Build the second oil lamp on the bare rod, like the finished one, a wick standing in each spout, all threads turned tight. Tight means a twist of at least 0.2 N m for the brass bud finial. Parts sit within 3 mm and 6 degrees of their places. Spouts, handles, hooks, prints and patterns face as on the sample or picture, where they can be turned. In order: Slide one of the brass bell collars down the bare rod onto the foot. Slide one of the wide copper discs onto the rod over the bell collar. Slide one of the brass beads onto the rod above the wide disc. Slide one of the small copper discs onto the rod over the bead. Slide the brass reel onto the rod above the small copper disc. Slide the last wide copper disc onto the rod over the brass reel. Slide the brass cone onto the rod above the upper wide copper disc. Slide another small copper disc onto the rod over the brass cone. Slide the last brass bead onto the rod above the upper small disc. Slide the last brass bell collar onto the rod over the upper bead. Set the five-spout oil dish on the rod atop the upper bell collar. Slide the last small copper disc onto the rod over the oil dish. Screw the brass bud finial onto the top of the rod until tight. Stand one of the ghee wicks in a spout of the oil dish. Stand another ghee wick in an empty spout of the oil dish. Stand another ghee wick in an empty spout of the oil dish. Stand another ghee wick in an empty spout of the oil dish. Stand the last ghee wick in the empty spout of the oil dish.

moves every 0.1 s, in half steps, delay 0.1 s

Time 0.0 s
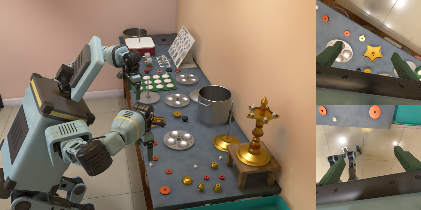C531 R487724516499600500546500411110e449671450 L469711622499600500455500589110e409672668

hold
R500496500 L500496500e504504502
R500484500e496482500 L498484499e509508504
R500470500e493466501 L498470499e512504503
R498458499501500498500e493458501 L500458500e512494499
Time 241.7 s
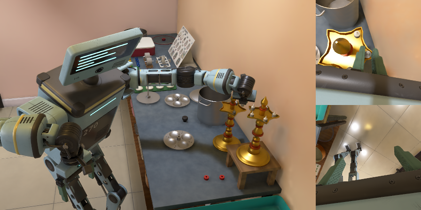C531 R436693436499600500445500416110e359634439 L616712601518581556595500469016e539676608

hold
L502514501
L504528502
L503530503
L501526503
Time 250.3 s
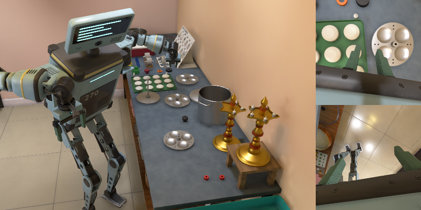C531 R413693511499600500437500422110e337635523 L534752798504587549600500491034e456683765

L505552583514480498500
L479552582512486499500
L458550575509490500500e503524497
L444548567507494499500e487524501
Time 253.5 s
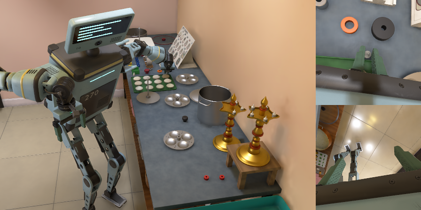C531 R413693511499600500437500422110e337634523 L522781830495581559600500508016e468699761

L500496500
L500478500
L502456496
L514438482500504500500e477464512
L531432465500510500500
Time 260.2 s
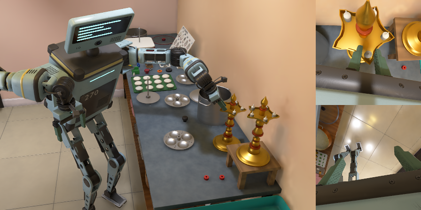C531 R413693511499600500437500422110e337634523 L592720600559580497495500400027e533678674

L499462502502500501503
L491458516499496502500
L480476535497492503500
L471498560497488503500
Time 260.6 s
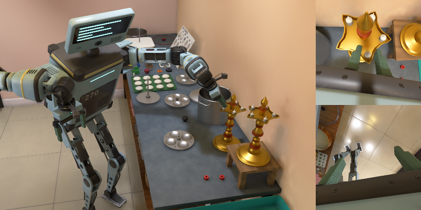C531 R413693511500600500437500422110e337634523 L591714603558581498497500400030e534675678

L462518581496482505500
L455526592496480505500
L453526595496480505500e490506587
L453528595493480506500e484506589
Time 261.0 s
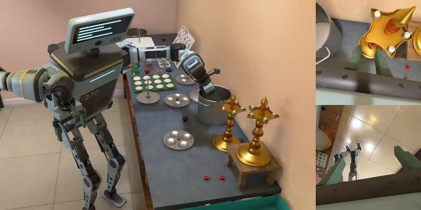C531 R413693511500600501437500422110e337634523 L582717620556582503510497401030e532677696

L453528595493480506500e480510585
L451526594495480506500e474510583
L451524594496478505500
L453528595496478505500
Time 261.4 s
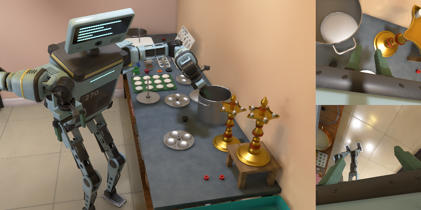C531 R413693511500600500437500422110e337634523 L572722642553585507525493403030e527679715

L453528595495480506500
L451526594495480506500
L452526593495480506500
L452526593495480506500
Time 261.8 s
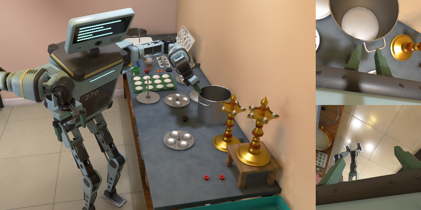C531 R413693511500600501437500422110e337634523 L561728662548587512540490409030e516680733

L451526594496480505500
L454524593496480505500
L453524595495478506500e422498568
L451526594495478506500e413500562
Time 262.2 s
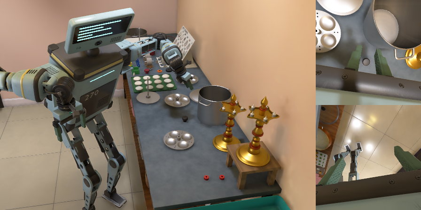C531 R413693511500600501437500422110e337634523 L551733683543589516554488417030e500679749

L452526593496480505500e406500559
L452526593496480505500
L452524593496480505500
L452524593496480505500
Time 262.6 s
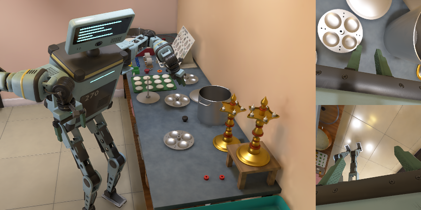C531 R413693511500600500437500422110e337635523 L540739704537591518567487427030e478678761

L451526594496480505500e396490528
L451526594495480506500e394496523
L452526593493480506500e401496511
L452526593494480504500e406490504
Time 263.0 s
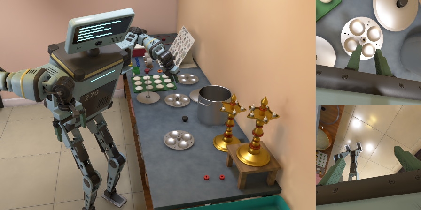C531 R413693511500600500437500422110e337635523 L531744722531593520577488437030e461677765

L451524594496480505500e413488499
L451524594496480505500e422492494
L450526592496480505500e436476491
L450524592496480505500e459444488
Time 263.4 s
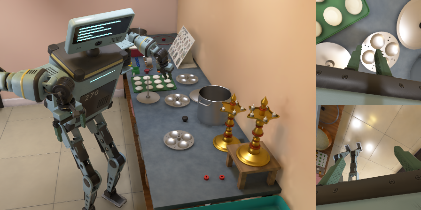C531 R413693511499600501437500422110e337634523 L519750745524595520587488452030e438673764

L450524592496480505500e482424486
L452524593496480505500e502422486
L452524593496480505500e517428486
L450524592496480505500e528438486
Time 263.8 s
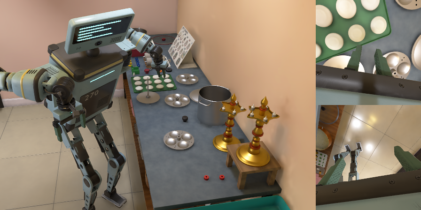C531 R413693511500600500437500422110e337634523 L509756766518596520594490467030e437656761

L449524591494480504500e536450488
L445522589494480504500e539464491
L443522584496480505500e532484497
L437524582496480505500e519502502
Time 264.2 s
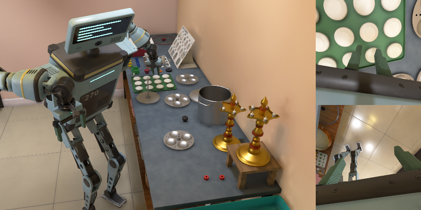C531 R413693511499600500437500422110e337634523 L499761783512598518598491480030e443649759

L432524579496480505500e506514505
L425522574496480505500e485526509
L420524567496480505500e474534510
L414524560496480505500e468536508
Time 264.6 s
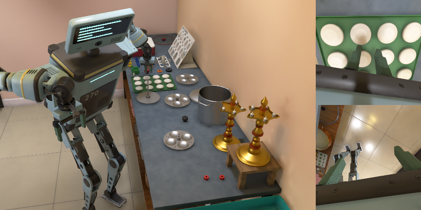C531 R413693511500600500437500422110e337635523 L484766801506599515600494496030e443652760

L413522553496482505500e461538504
L413522549496482505500e456544505
L416520546496484505500e460544502
L436516535498488505500e473536501
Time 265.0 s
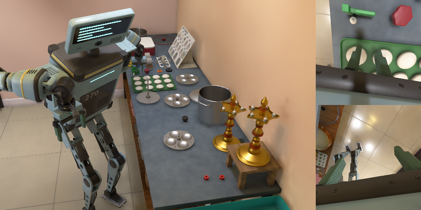C531 R413693511500600500437500422110e337635523 L463772815501599512599498512030e432664762

L456510524498490504500e487524501
L477504512
hold
L500500500
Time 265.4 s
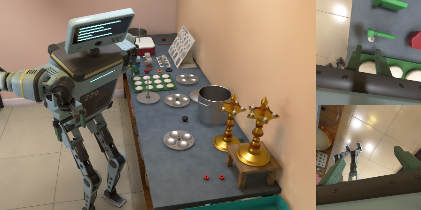C531 R413693511499600500437500422110e337635523 L454774819499599510598499518030e430667762

hold
L502502501
L505514504
L507528510
L507532514
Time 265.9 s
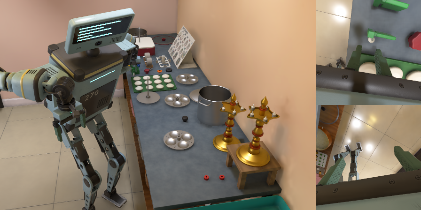C531 R413693511499600500437500422110e337635523 L455775820498599511598500517030e431669762

L502530516
L498522514
L498514510
L498508505
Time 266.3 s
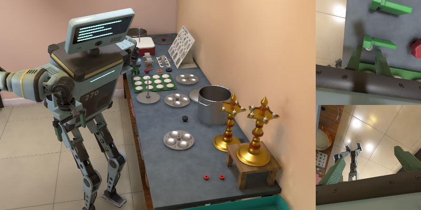C531 R413693511499600500437500422110e337635523 L455781823499599510598499518030e433677764

hold
hold
L500500500500500500497
L500500500500500500496
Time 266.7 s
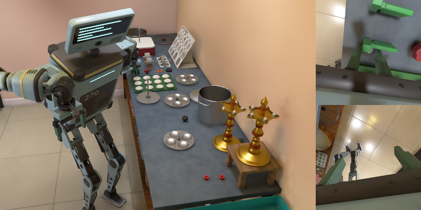C531 R413693511499600500437500422110e337635523 L455782824499599511598500518029e433678764

hold
L500500500500500500497
hold
L500500500500500500497
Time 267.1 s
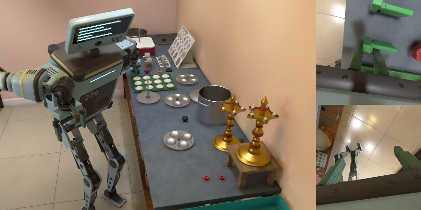C531 R413693511499600500437500422110e337635523 L455782824499599511598500518023e433678764

hold
L502500501500500500497
hold
L500500500500500500497
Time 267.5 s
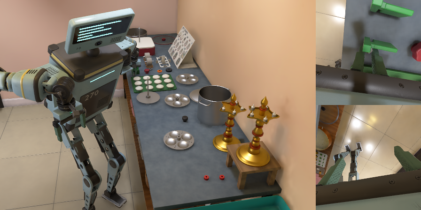C531 R413693511499600500437500422110e337635523 L455782824499599511598500518017e433678764

hold
hold
L501496498
L501480487
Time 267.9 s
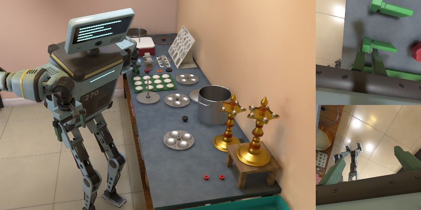C531 R413693511499600500437500422110e337635523 L455782824499599511598500517016e433678764

L508464477
L526458472500502500500
L547458473500504500500
L573464478500506500500
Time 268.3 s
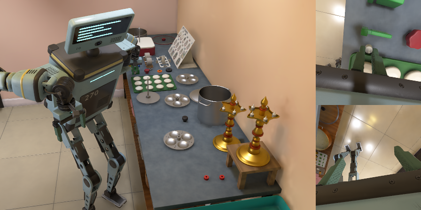C531 R413693511499600500437500422110e337635523 L459775819499599511599500516016e433669763

L593470482500508500500
L601474486500508500500
L601472486498508499500e552488501
L600472481498510499500e548490500
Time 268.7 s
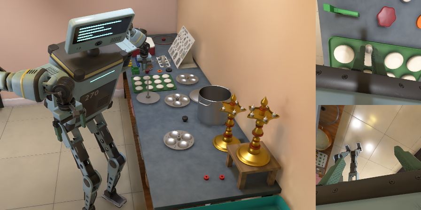C531 R413693511499600500437500422110e337635523 L479768815499599511599500511016e445661763

L599472478500510500500e554488498
L599474474500512500500e555488494
L597474469500512500500e552488492
L595474463501514498500e548488491
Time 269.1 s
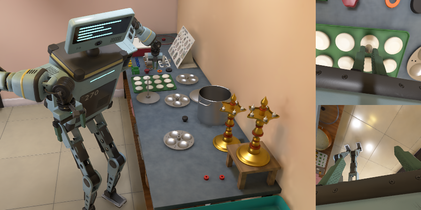C531 R413693511499600500437500422110e337634523 L504761808500599511600500501016e459658762

L593472458501514498500e546488490
L590474455500516500500e544490489
L588474449500516500500e544492489
L588474445500516500500e541494487
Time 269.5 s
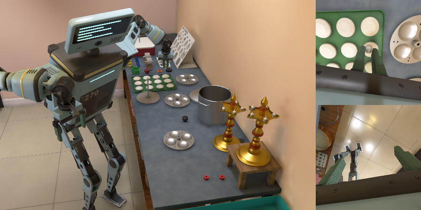C531 R413693511500600500437500422110e337634523 L521756800501599511600500491016e467656760

L585474442500518500500
L583474441500518500500
L584474439498518499500
L581476440498518499500
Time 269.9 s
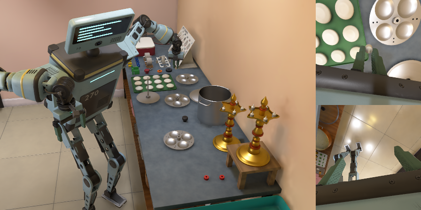C531 R413693511499600500437500422110e337635523 L542749785502599510597500476016e479655756

L581476440500520500500e537516490
L580474437500520500500
L580474433501520498500
L575476430501520498500
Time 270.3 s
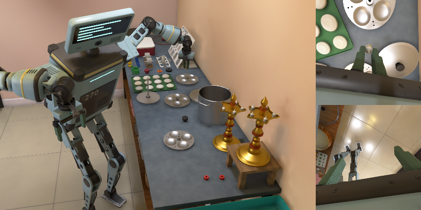C531 R413693511499600500437500422110e337634523 L560743770504599510592500461016e488658753

L570474426500520500500
L565474422500522500500
L561476418500522500500e535536485
L556476413500524500500
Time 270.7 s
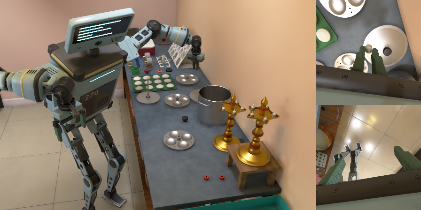C531 R413693511499600500437500422110e337634523 L574738753505599509585500447016e497664750

L551476409500524500500
L545476408500524500500
L540478406500524500500
L537478403500526500500
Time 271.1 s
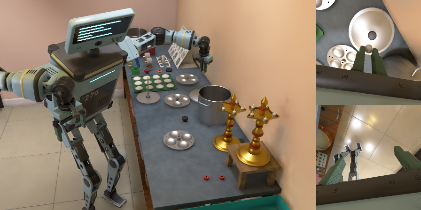C531 R413693511499600500437500422110e337635523 L584733736507599508574501433016e503671746

L536476400500526500500
L535476402500526500500
L535478402500526500500
L535478402500526500500e550534428
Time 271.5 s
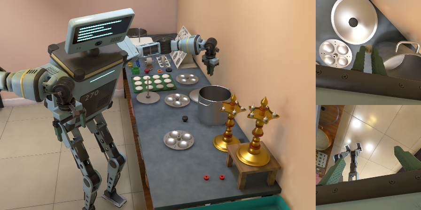C531 R413693511499600500437500422110e337635523 L592727711508599507558501418016e516689732

L535476402500524500500
L531474400500526500500
L525478399500528500500
L520476400500526500500
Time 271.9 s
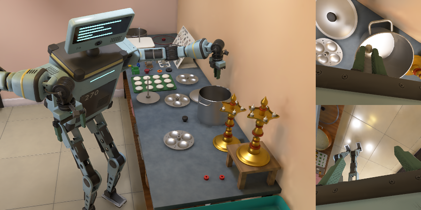C531 R413693511499600500437500422110e337634523 L599721689509599505540500408016e526691715

L514476399500526500500
L509476397501528498500
L506478398501530498500
L502478398500530500500
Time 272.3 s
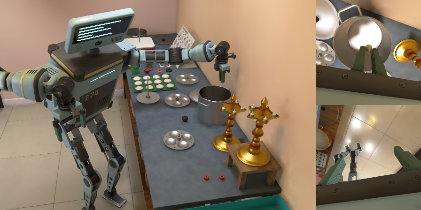C531 R413693511499600500437500422110e337634523 L601717669511599503522501403016e531690703

L495476397500528500500
L489476397500528500500
L486478398500530500500
L486478399498530499500
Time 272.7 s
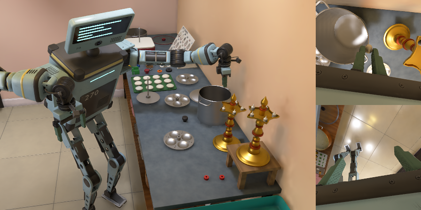C531 R413693511499600500437500422110e337634523 L600712647511599501500501400016e533686687

L484478399498528499500
L483478400500528500500
L486482404500528500500
L489502425500522500500
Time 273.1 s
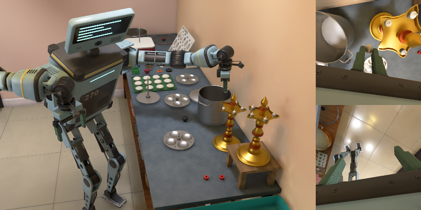C531 R413693511499600500437500422110e337634523 L596707624511599498478500402016e533681671

L492524453500514500500
L496538479
L500538496
L502524501500500500500
